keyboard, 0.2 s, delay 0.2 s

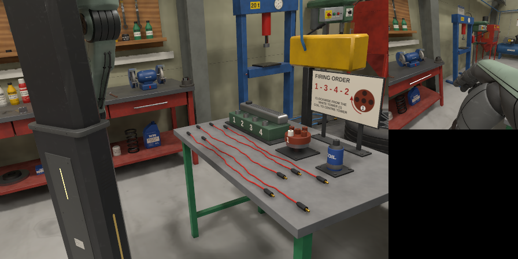R -620 197 1611, -27 75 60, 72 -26 64, 115, tips 19 -13 148, 27 125 149, 5 126 150, -16 126 145. Base. Camera 575, -3 32 95, 100 8 0

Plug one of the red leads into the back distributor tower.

> w1 B 0 0 -5.0
